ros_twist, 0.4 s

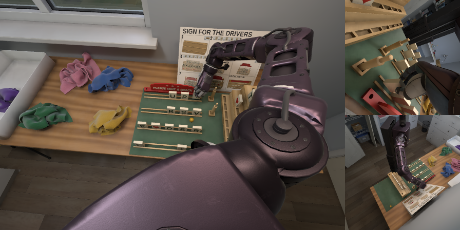R 380 -362 81, 29 24 -93, -78 63 -7, 8, tips 13 30 104, 19 51 104, 3 51 102, -8 34 55, -18 33 50. Base. Head -32 64. Camera 104 -37 655, 37 -23 -90, -53 -85 0

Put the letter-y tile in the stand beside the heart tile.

twist: {linear: {x: -0.019, y: 0.026, z: 0.198}, angular: {x: -0.60, y: 0.05, z: -0.79}}
gripper: {position: 0.000}
thumb: {thumb_x: 0.000, thumb_y: 0.000, thumb_z: 0.000}
index: {index_x: 0.000, index_y: 0.000, index_z: 0.000}
middle: {middle_x: 0.000, middle_y: 0.000, middle_z: 0.000}
ring: {ring_x: 0.000, ring_y: 0.000, ring_z: 0.000}
little: {little_x: 0.000, little_y: 0.000, little_z: 0.000}
cmd_vel: {linear: {x: 0.000, y: 0.000}, angular: {z: 0.000}}
head: {pan: 0.00, tilt: 0.00}
